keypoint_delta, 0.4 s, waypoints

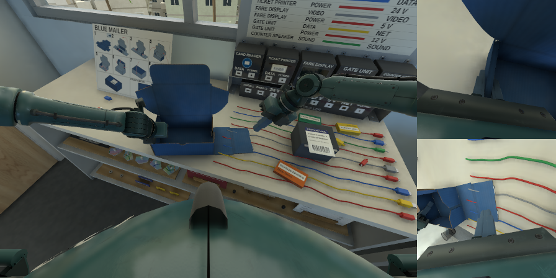R 176 429 414, -48 87 9, 88 47 6, 0. L -194 476 427, -1 82 58, 100 1 2, 9. Base. Head 0 50. Camera 1257, 0 77 64, 100 0 0

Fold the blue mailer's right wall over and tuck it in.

R535563516468476474472487472 L490501500505497500522500501 B500500500
